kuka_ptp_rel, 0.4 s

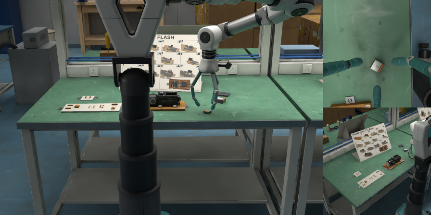R joints 69 72 -103 124 -115 68 91, 297 -269 842, -1 0 -100, -84 55 1, 64, tips 0 -39 199, 33 19 200, -33 19 199. Torso joints 457. Base. Camera -1212 -199 1398, 93 8 -35, 8 -100 -2

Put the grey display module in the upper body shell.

PTP_REL {A1 -2.29, A2 -1.28, A3 -0.58, A4 -1.89, A5 -2.41, A6 -2.38, A7 0.71}
GRIP(42.0)
SET_thumb({thumb_x 0.0, thumb_y 7.8, thumb_z -0.4})
SET_index({index_x -7.9, index_y -4.4, index_z -1.0})
SET_middle({middle_x 7.4, middle_y -3.8, middle_z 0.1})
